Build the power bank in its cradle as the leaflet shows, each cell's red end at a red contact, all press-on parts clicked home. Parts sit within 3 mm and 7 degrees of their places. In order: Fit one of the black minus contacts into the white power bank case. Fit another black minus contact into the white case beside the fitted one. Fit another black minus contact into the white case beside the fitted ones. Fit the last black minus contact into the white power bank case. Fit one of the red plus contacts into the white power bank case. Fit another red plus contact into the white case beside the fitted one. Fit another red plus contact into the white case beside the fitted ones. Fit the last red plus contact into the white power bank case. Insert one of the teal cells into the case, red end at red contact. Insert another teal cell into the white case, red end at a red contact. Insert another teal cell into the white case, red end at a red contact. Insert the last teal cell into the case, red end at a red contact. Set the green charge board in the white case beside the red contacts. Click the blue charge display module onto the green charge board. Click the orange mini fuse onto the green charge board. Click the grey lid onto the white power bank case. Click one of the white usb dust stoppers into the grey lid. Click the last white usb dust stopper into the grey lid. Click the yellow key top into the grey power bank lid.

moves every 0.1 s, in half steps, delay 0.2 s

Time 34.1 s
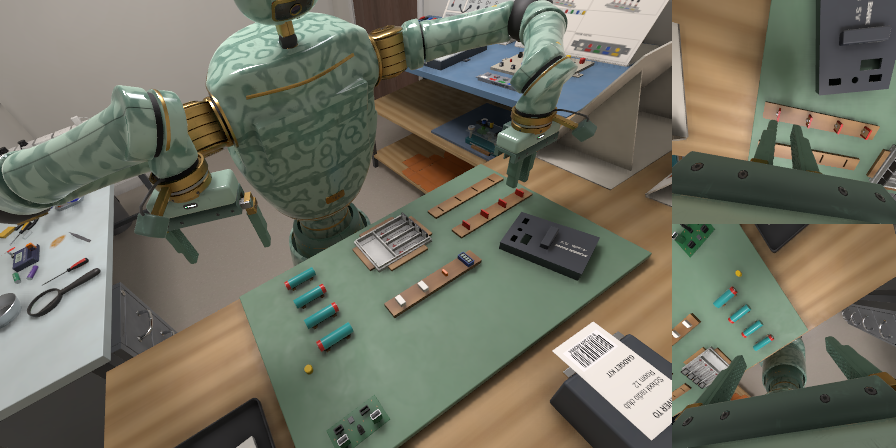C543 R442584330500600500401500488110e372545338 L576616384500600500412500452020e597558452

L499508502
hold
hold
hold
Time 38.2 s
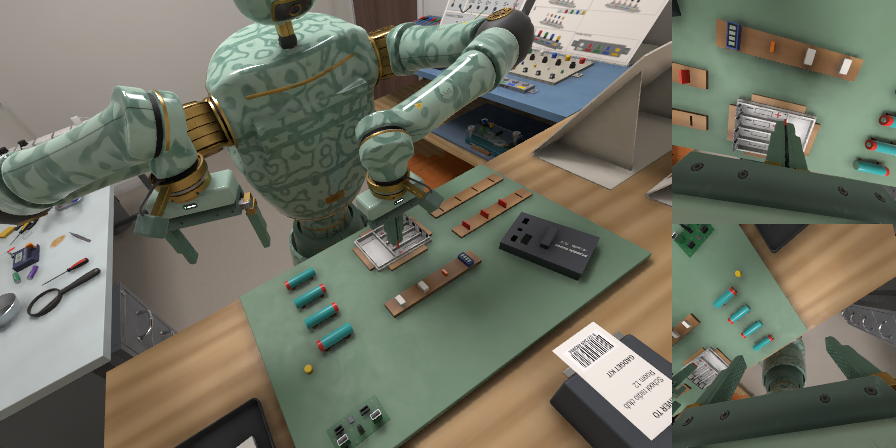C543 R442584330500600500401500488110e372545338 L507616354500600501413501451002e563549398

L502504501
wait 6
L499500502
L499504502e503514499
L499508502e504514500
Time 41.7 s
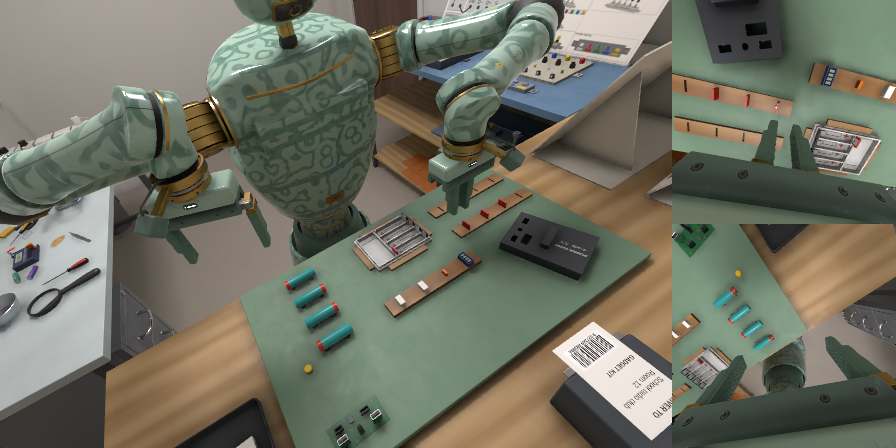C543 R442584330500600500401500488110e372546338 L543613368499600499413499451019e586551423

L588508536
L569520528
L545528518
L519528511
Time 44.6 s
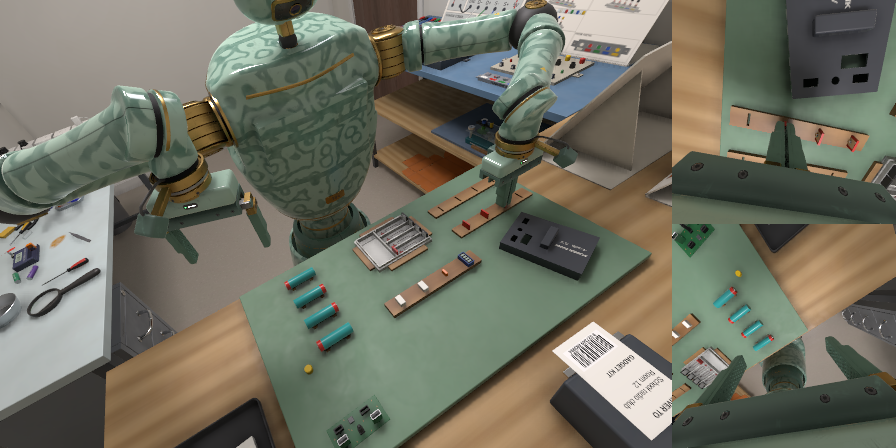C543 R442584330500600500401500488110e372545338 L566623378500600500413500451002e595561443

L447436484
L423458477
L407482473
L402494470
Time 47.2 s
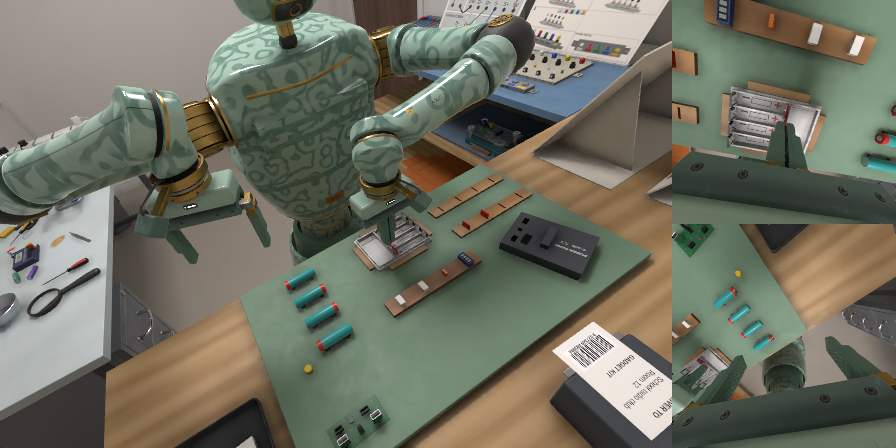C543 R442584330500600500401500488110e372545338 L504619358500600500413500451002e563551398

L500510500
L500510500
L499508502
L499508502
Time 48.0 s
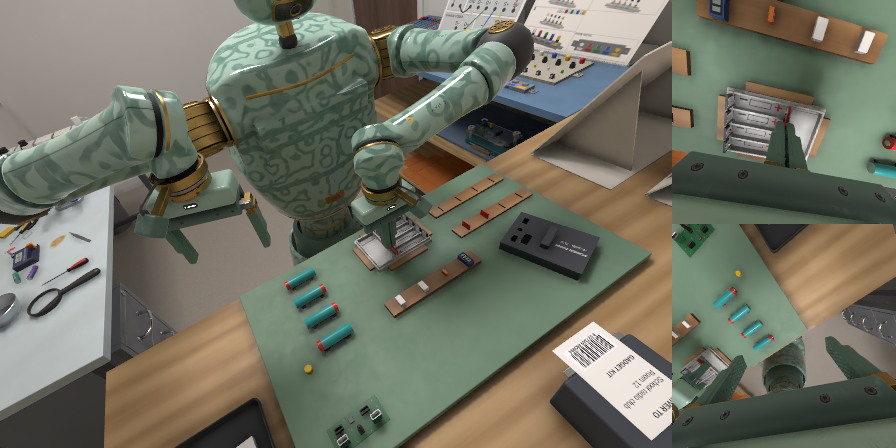C543 R442584330500600500401500488110e372545338 L504622359500600500413500451002e563554397

hold
L499498502500500500512
hold
hold
hold
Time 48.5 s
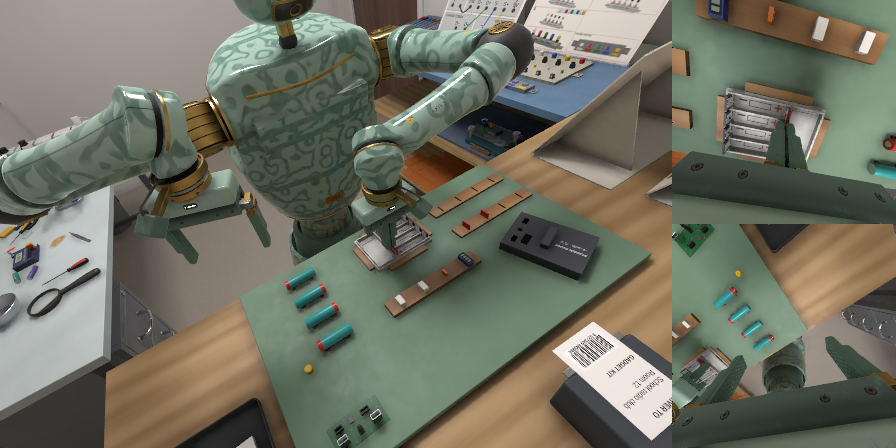C543 R442584330500600500401500488110e372545338 L504623359500600500413500451002e563554397

L503486502
L508462502
L529452510
L564460518500500500503
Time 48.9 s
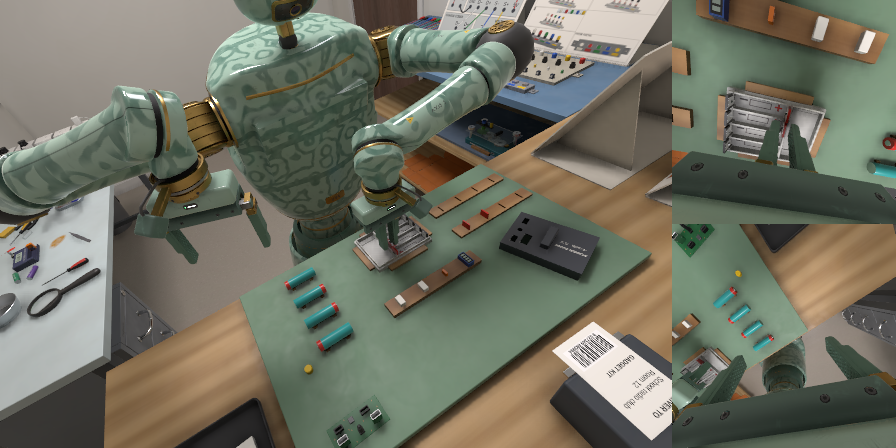C543 R442584330500600500401500488110e372546338 L505622359500600500413500451014e564553398

L590476523500500500504
L602488528
L603496529e563516568
L606500528
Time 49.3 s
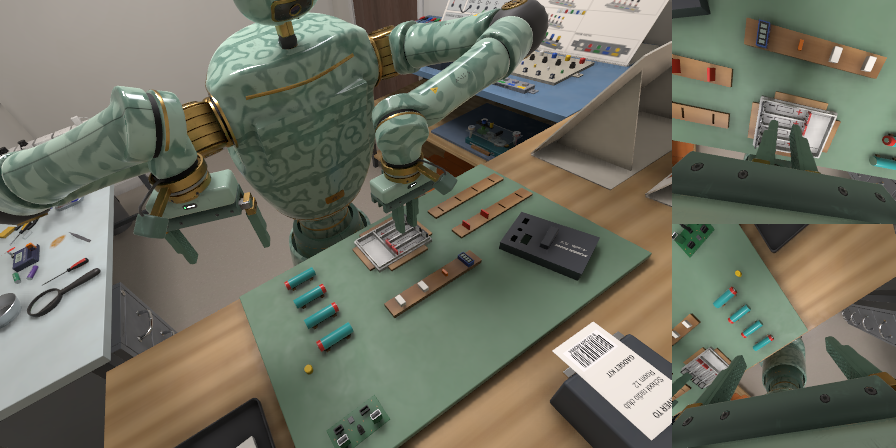C543 R442584330500600500401500488110e372546338 L517614362500600499413499451018e573548406

L604502527
L603502529503500499503
L591506526
L573516521
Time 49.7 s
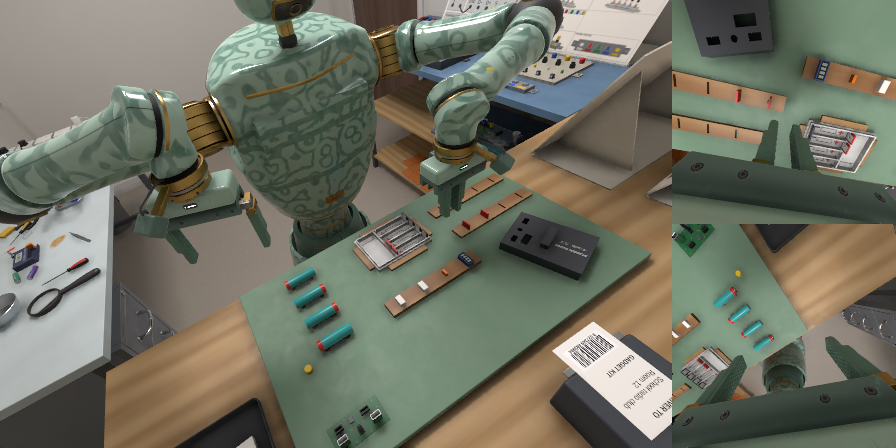C543 R442584330500600500401500488110e372545339 L539613367499600499413499451018e586551422

L548524513
L522526506
L506520501
hold
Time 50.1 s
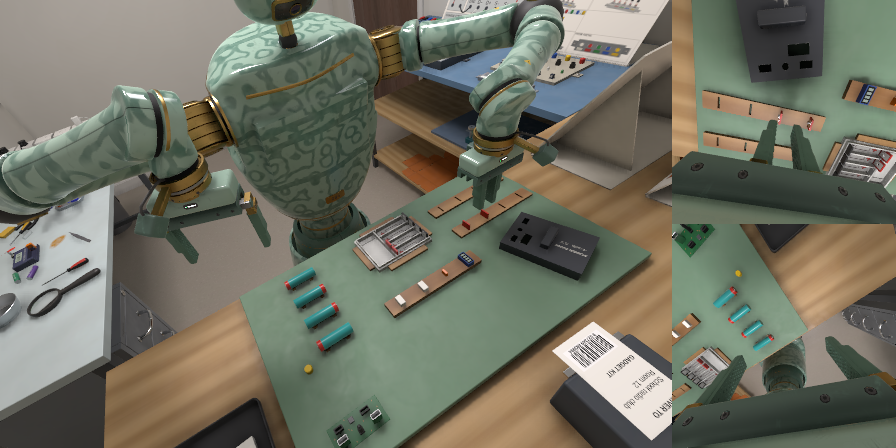C543 R442584330500600500401500488110e372545338 L555616372499600500412499452021e592555433

hold
hold
hold
hold
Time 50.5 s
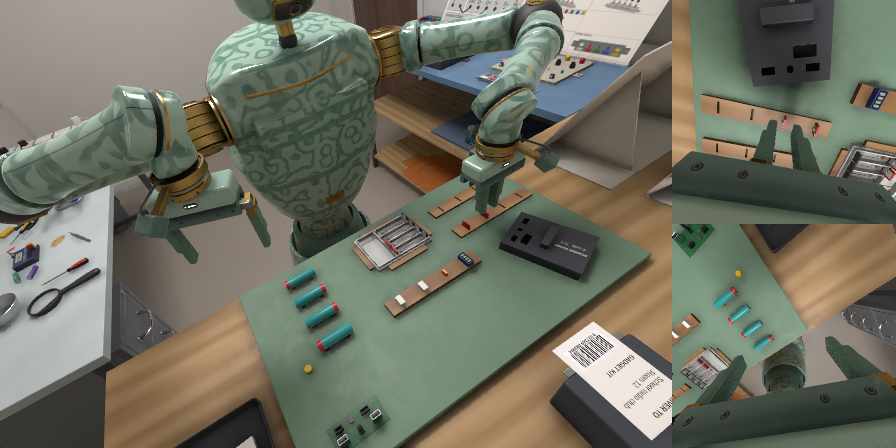C543 R442584330500600500401500488110e372545338 L556619372500600500413500451021e592557433

hold
L499510502
L499522502
L499522502
L500514500
hold
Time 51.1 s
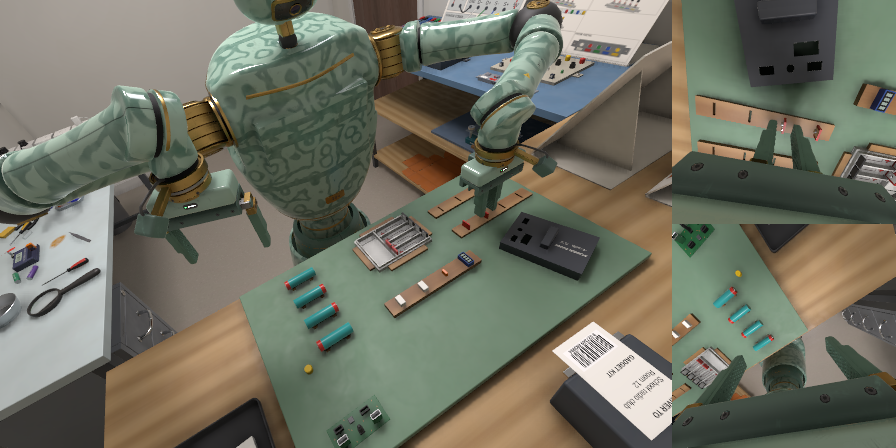C543 R442584330500600500401500488110e372545338 L555622372500600500413500451021e592558433

hold
L500498500498500499479
hold
hold
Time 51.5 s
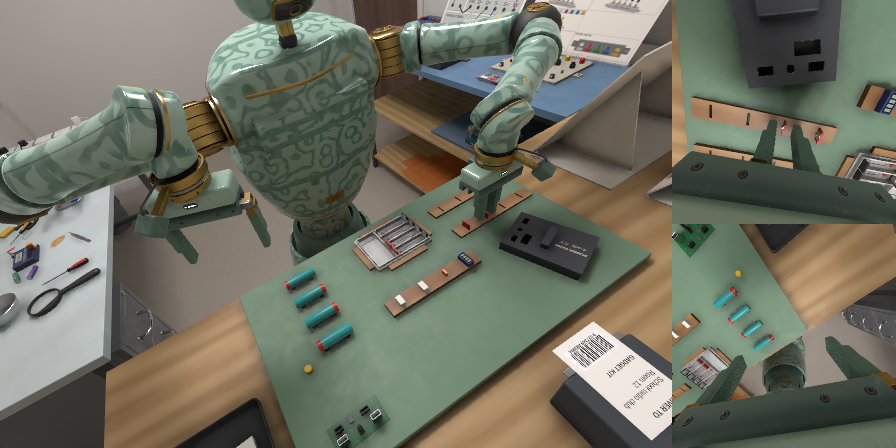C543 R442584330500600500401500488110e372545338 L555623372500600500413500451021e592559433

hold
hold
hold
L499476502
L493454501
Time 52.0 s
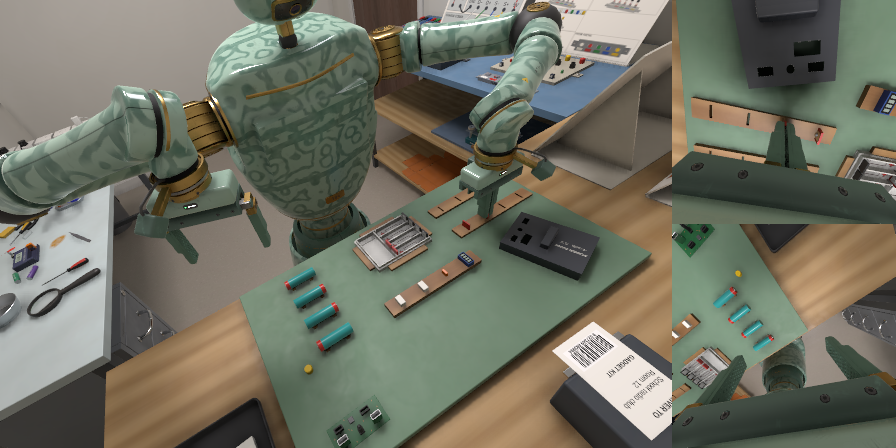C543 R442584330500600500401500488110e372545338 L555623372500600500413500451002e592559433

L465446496
L438450492
L417468488
L407488486
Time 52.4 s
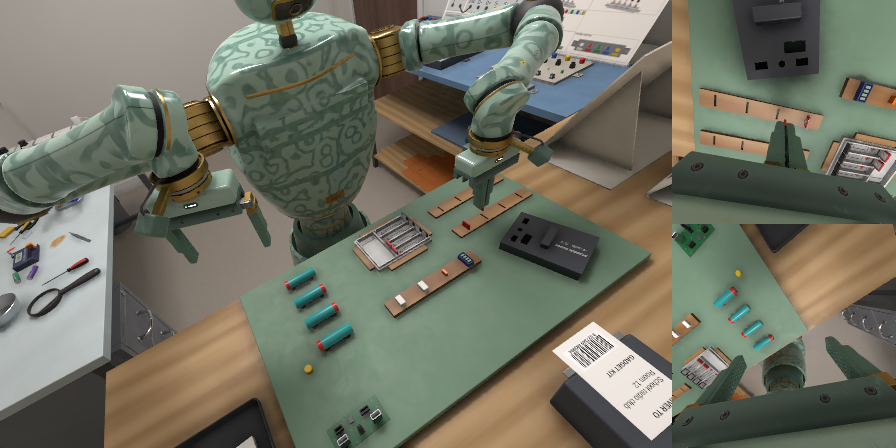C543 R442584330500600500401500488110e372545338 L551614371500600499413500451002e591554432

L402498486
L400500485
L400500485
L402500486
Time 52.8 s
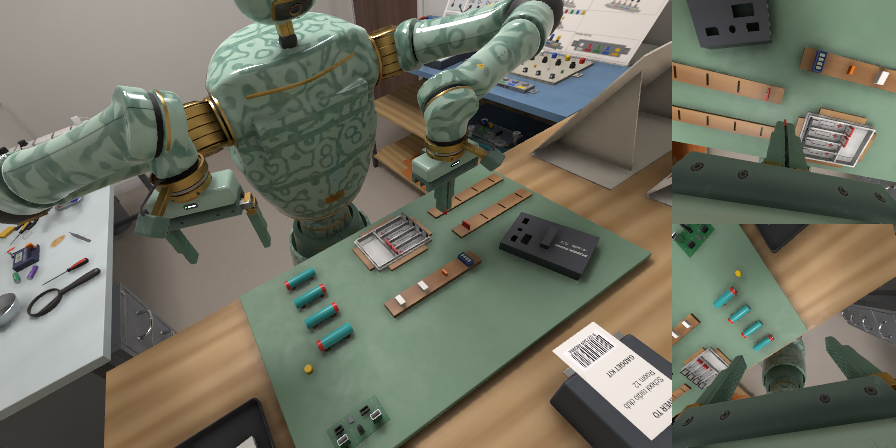C543 R442584330500600500401500488110e372545338 L531612368501600500413501451002e583548419

L404500487e443496442
L410502488e441502446
L432516489
L454530492
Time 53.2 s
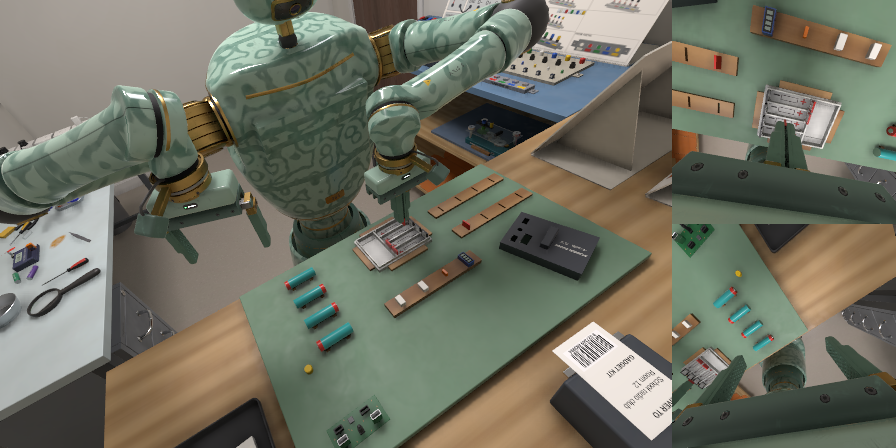C543 R442584330500600500401500488110e372545338 L510612365501600500413501451002e571546405

L477532496
L493524501
L499512502
hold
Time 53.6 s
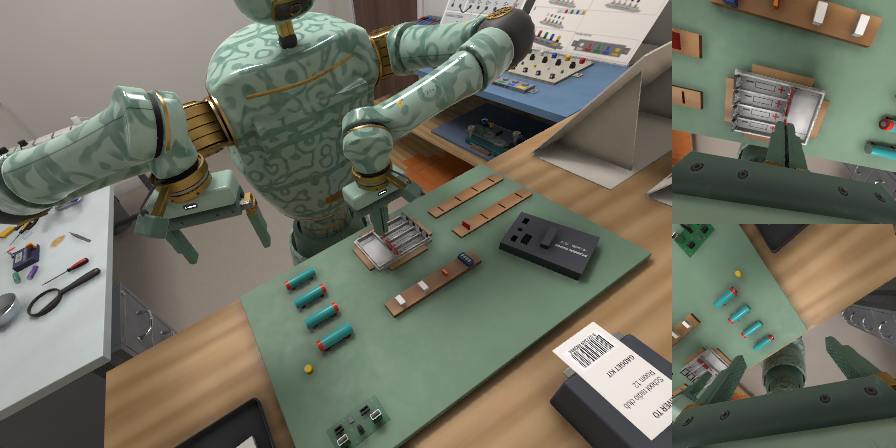C543 R442584330500600500401500488110e372545338 L502618363500600500413500451002e563549398

L502500501
hold
hold
hold
hold
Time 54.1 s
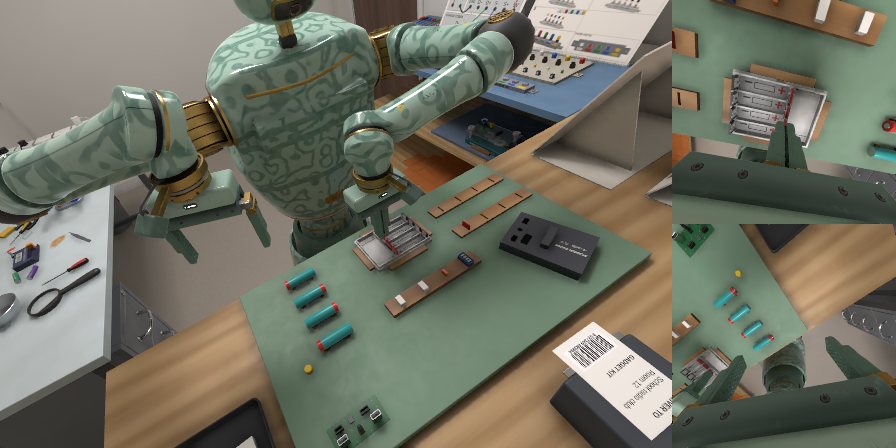C543 R442584330500600500401500488110e372545338 L502619363500600500413500451002e563550398

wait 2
L499500502
L499504502
L500508500
L500508500
L499508502
L499508502
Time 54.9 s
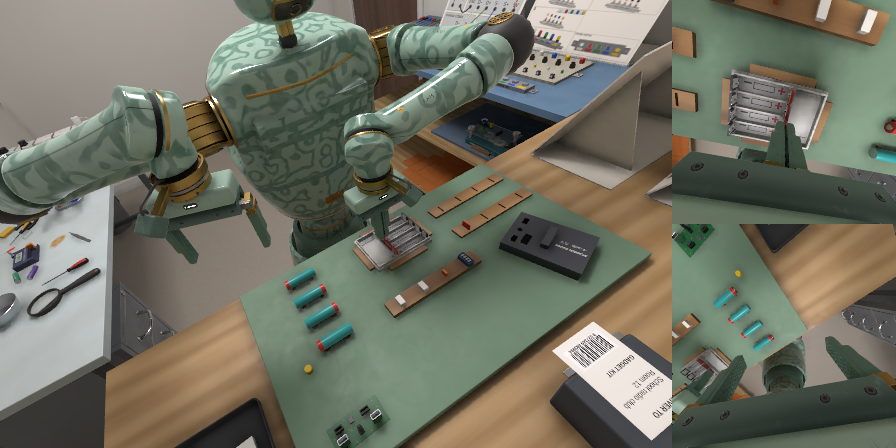C543 R442584330500600500401500488110e372545338 L502620363500600500413500451002e563551398

L500508500
L500508500
hold
hold
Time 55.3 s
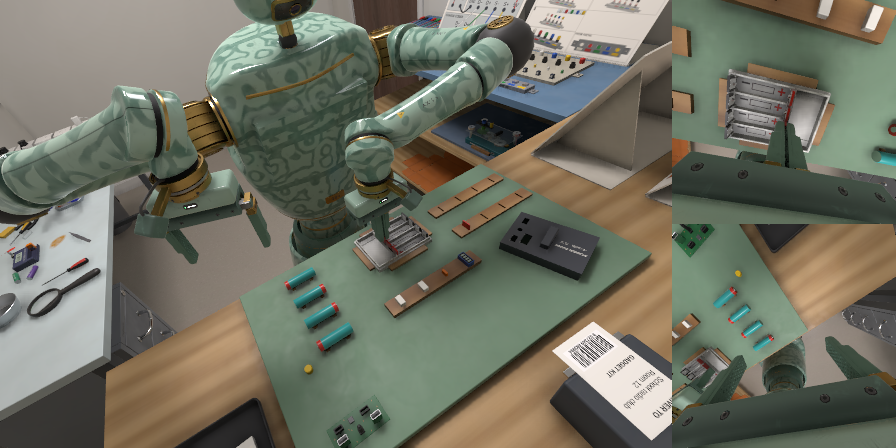C543 R442584330500600500401500488110e372545338 L502622363500600500413500451002e563552398

hold
L500500500500500500512
hold
hold
hold
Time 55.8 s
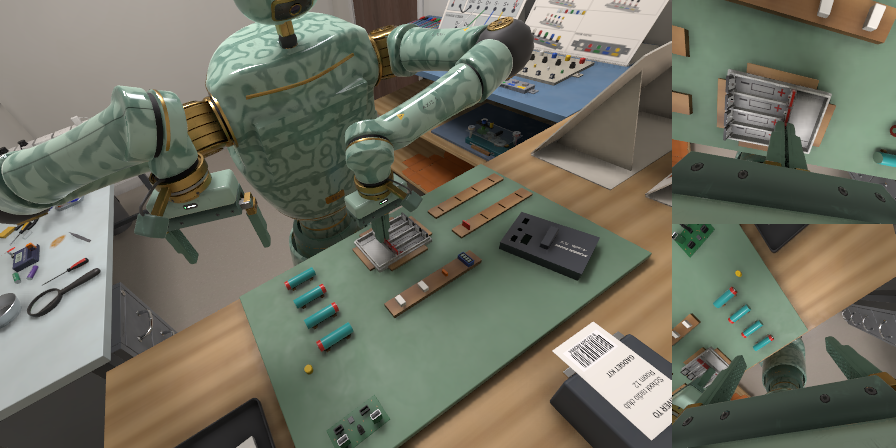C543 R442584330500600500401500488110e372545338 L502622363500600500413500451007e563553397

L503486502
L511464504
L535460504500500500503
L570474505
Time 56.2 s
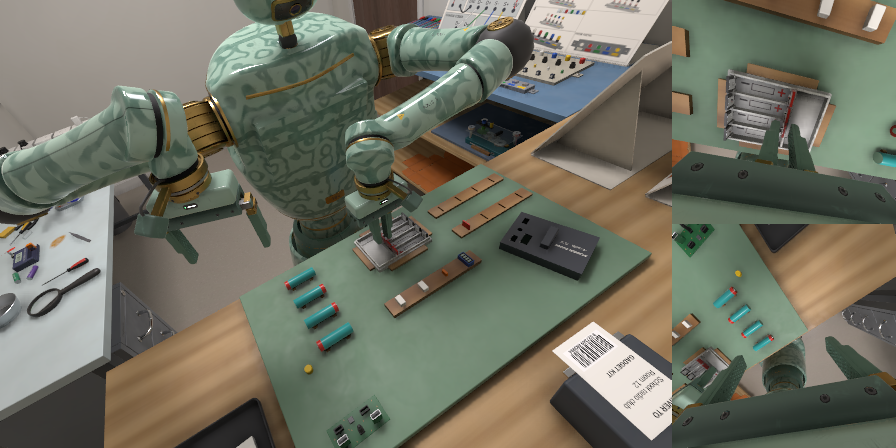C543 R442584330500600500401500488110e372545338 L502622363500600500413500451014e563552398

L597490507
L606496507e567516561
L604498506500500500503
L603500505
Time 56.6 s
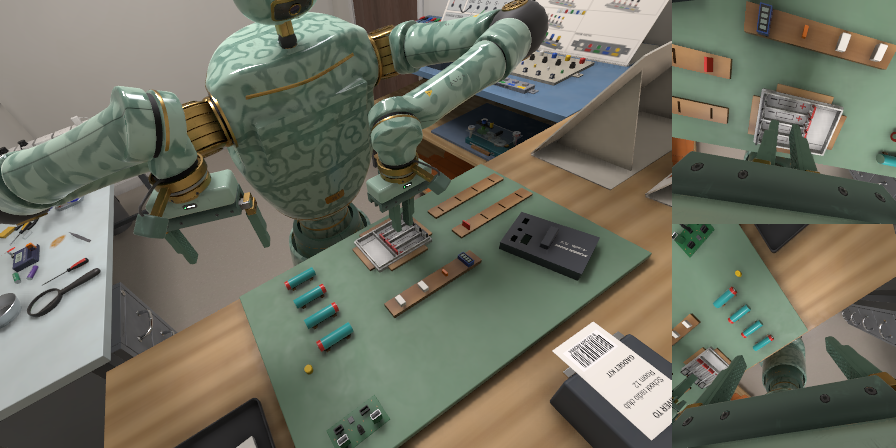C543 R442584330500600500401500488110e372545338 L516616364500600500413500451017e573549406

L596500506
L579502506501500498500
L554508505
L526518503
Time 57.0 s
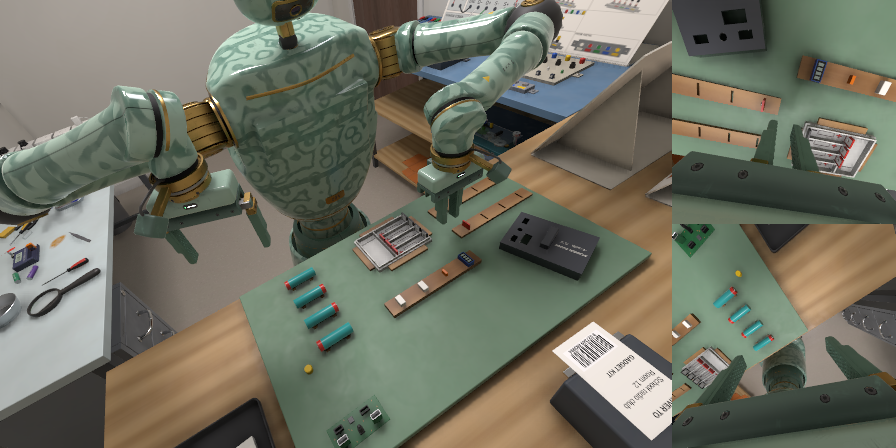C543 R442584330500600500401500488110e372546338 L537616365499600499413499451020e584553419

L509516500
L502508501
hold
hold
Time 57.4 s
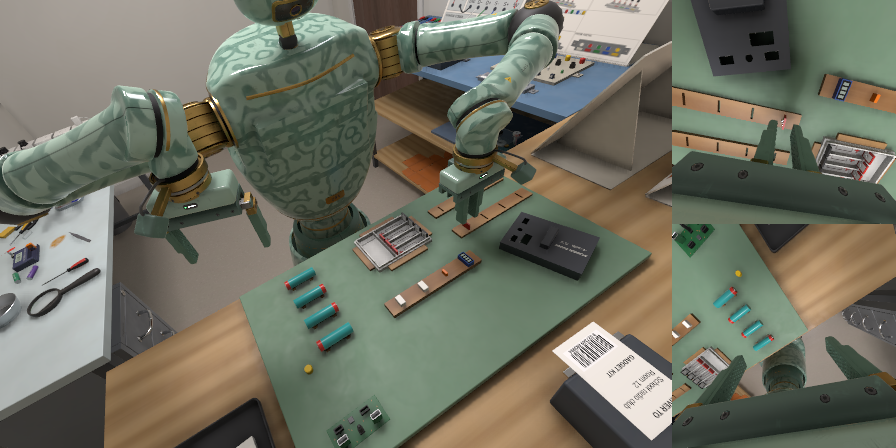C543 R442584330500600500401500488110e372546338 L545619366500600500413500452020e587555423

hold
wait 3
L498510499
L498520499
L499520502
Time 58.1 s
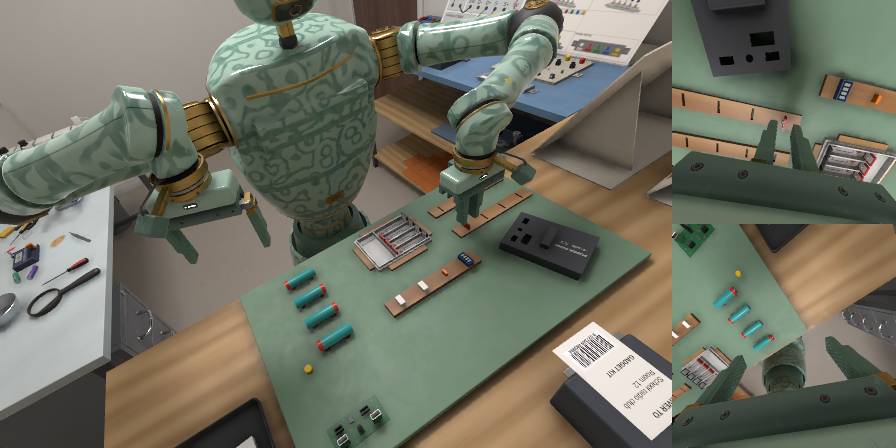C543 R442584330500600500401500488110e372546338 L545619366500600500413500452020e587555423

L501514503
L499508502
hold
L500500500
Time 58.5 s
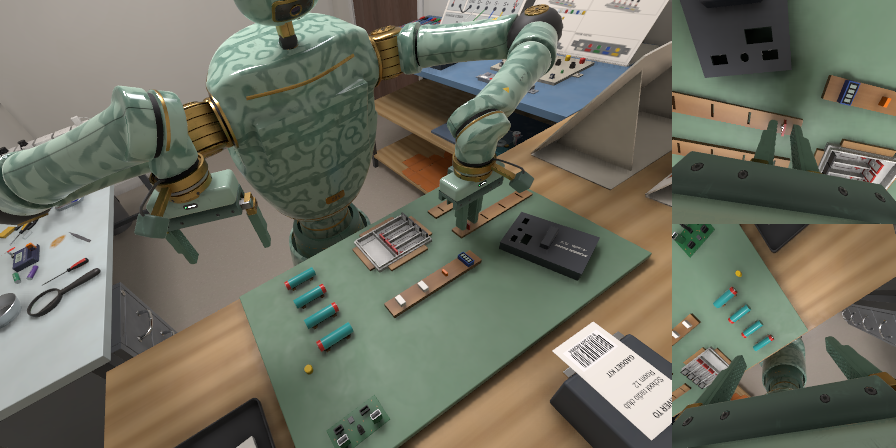C543 R442584330500600500401500488110e372546338 L545623366500600500413500451020e587558423

L500498500500500500480
hold
hold
hold
